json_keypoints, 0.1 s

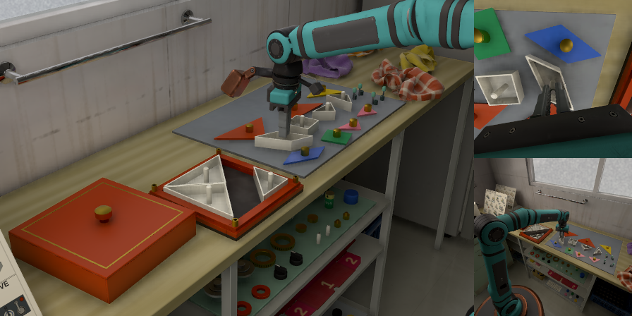R 684 -128 855, 0 1 -100, -22 98 1, 11. Base. Camera -25 1103 1507, 51 -73 -46, -82 -57 1
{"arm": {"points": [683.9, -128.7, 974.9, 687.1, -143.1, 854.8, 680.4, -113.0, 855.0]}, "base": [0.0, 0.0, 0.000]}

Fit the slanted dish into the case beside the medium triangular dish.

{"arm": {"points": [683.2, -126.2, 991.5, 685.3, -135.2, 871.5, 680.8, -115.7, 871.6]}, "base": [-0.1, 0.2, 0.000]}
